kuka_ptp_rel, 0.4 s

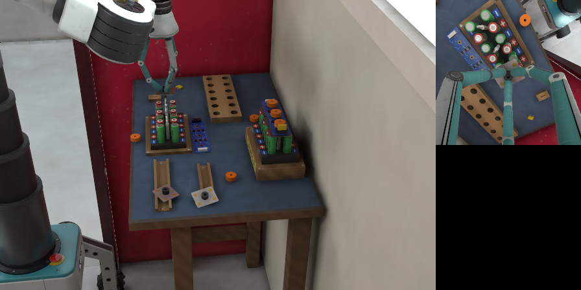R joints 67 26 -91 119 66 -91 -24, 434 14 120, 0 -1 -100, -46 89 -1, 11, tips 0 -11 199, 9 5 199, -12 6 199. Torso joints 455. Camera 410 -1320 804, 10 83 -55, 99 -12 -1

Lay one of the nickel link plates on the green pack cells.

PTP_REL {A1 -0.21, A2 0.08, A3 -0.03, A4 0.12, A5 -0.51, A6 0.38, A7 0.04}
GRIP(0.0)
